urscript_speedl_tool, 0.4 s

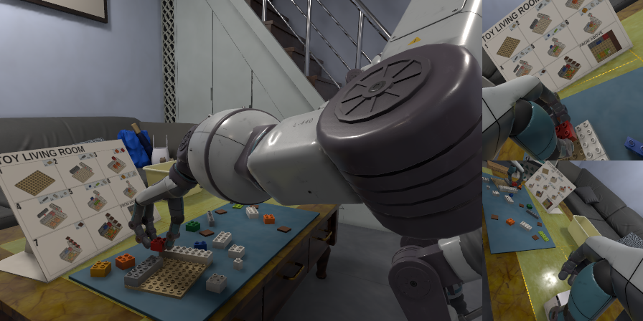R 378 93 1341, 0 100 0, -98 0 -20, 50, tips 22 23 153, 30 93 155, 6 93 154. L -186 301 690, -3 100 2, 96 3 -29, 27, tips 21 -34 153, 34 -81 155, 9 -81 154. Camera 369, 0 16 99, 100 -1 0

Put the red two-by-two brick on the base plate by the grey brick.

speedl(in_tool([0.000, 0.000, 0.000, 0.00, 0.00, 0.00]), a=5) # right
rq_move(149) # right
set_thumb([0.000, 0.000, 0.000]) # right
set_index([0.000, 0.000, 0.000]) # right
set_middle([0.000, 0.000, 0.000]) # right
speedl(in_tool([0.000, 0.003, 0.002, -0.02, 0.04, -0.01]), a=5) # left
rq_move(228) # left
set_thumb([0.000, 0.000, 0.000]) # left
set_index([0.000, 0.000, 0.000]) # left
set_middle([0.000, 0.000, 0.000]) # left
